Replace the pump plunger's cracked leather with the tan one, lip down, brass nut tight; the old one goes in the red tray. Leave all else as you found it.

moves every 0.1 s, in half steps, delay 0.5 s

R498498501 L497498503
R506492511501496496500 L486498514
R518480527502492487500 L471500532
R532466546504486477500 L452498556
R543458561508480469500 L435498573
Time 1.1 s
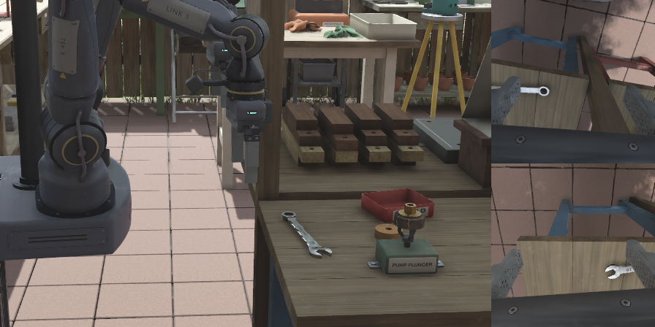C517 R500608583500600500481500598110e428523596 L488597673500600500481500598110e429524722

R551452569511478466500 L426498582
R551450569513480465500 L426498582
R546454562512480470500 L428500582
R535464549510484475500 L426500584
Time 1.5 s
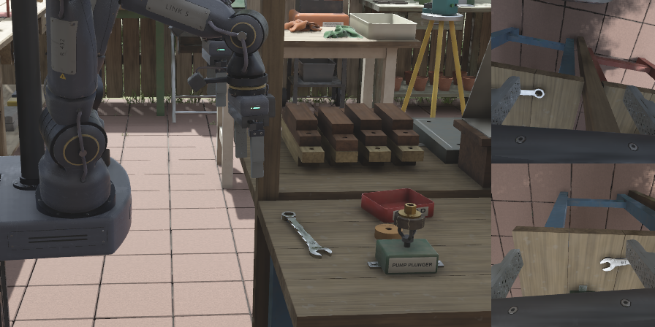C517 R505605587508600502475500597110e425523595 L483597679500600500481500598110e423522727

R522476530507490485500 L426498584
R507488514 L424498585
L426498582
L427498580
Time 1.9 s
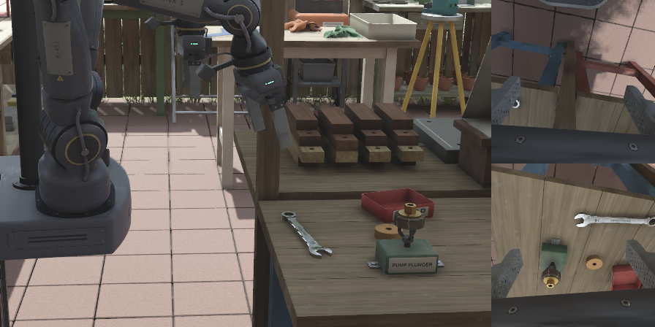C517 R516595602531594513460500592110e421524593 L467597696500600500481500598110e406521742

R497500499 L436500570
L447500560
L467498538
L485498516
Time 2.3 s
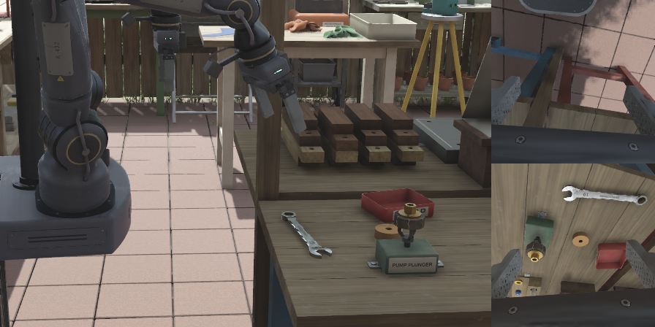C517 R519592606536592518456500590110e421524592 L452597714500600500481500598110e385526754

hold
hold
hold
hold
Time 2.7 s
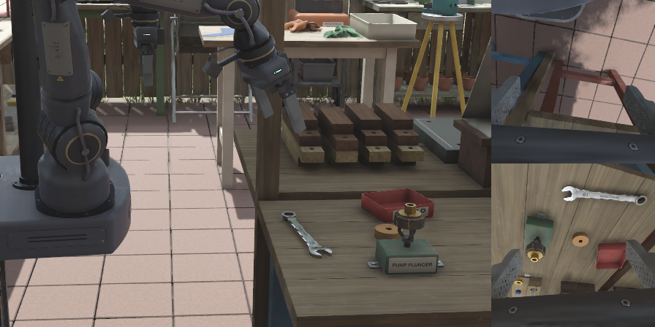C517 R519592606536592518456500590110e421524592 L440597727500600499481501598110e370533760

hold
L498498501
hold
hold
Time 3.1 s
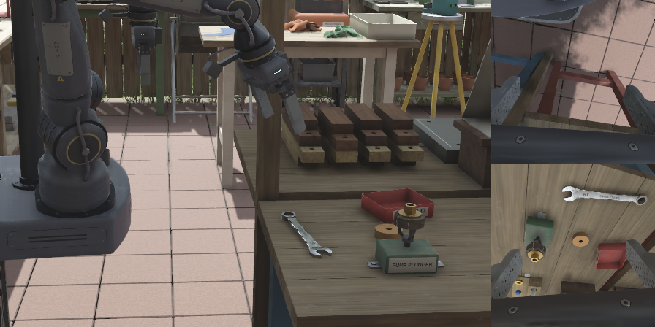C517 R519592606536592518456500590110e421524592 L440597727500600500481500598110e370533760

hold
R498498501 B505500500
B518500500
B534500500
R507504502500500500500 B544500500
B546500501
R500500500 B537500501
L493498498 B522500500
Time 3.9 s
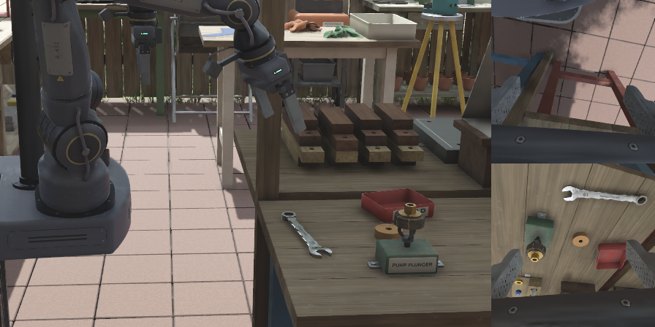C517 R519592606536591518456500590110e423524593 L441597727500600500481500598110e372533761

hold
hold
hold
hold
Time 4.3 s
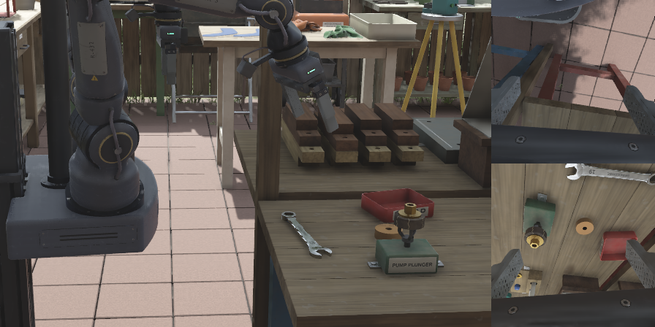C517 R538592610536591518456500590110e441524596 L460597731500600500480500598110e390533764

hold
hold
hold
hold
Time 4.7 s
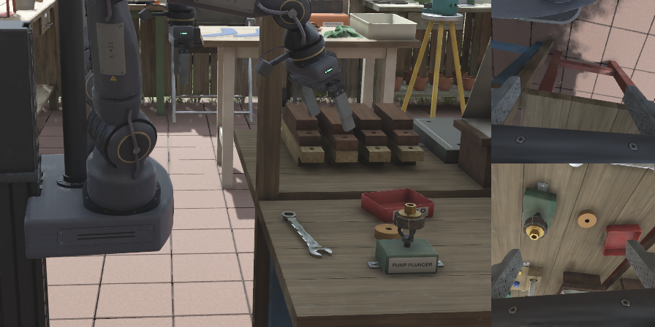C517 R540592610537591518456500590110e442524596 L461597731500600500481500598110e391534764

R509506497499522503460
R521516492498546507460
R532524488497568510460
R539528484498586511500
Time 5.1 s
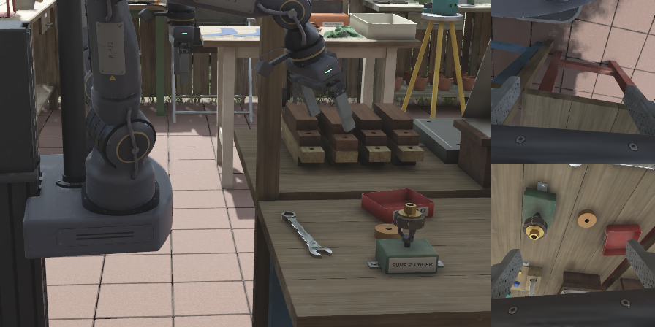C517 R541592610536591518456500590110e442524597 L462597732500600500481500598110e392533764

R539530486502594512500
R539532486505598513460
R538532486507596512460
R538530488506598511468
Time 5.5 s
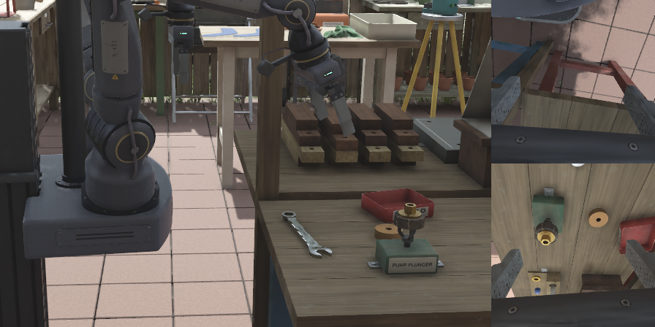C517 R545595609536593505485500599110e448523600 L462597731500600500481500598110e392533764

R536530489510598509500
R537532491511598507500e590534559
R538532493512598504500
R539530496514598503500
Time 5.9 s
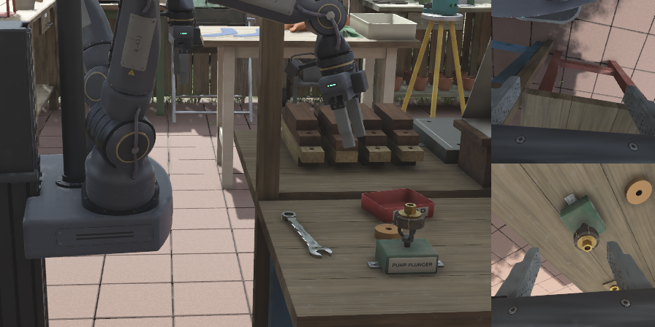C517 R554602606523596486553500585055e465524611 L462597732500600500481500598110e392533764

R538530495515598501500
R540532494514598497500
R543532495513596495500
R543530495512594493500
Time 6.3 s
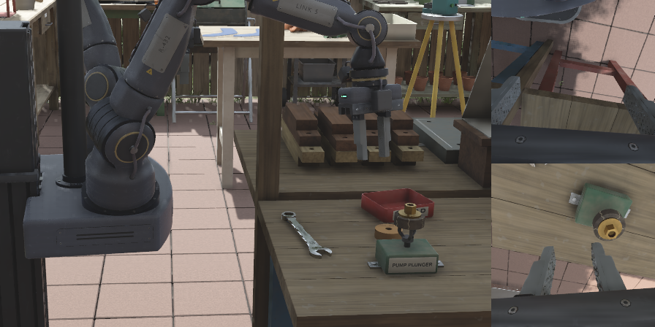C517 R562609604505598483596500528038e484531623 L463597732500600500481500598110e392533764

R537534495510580492500
R528538496506566494500
R516540498502540495500
R508544499501518496500
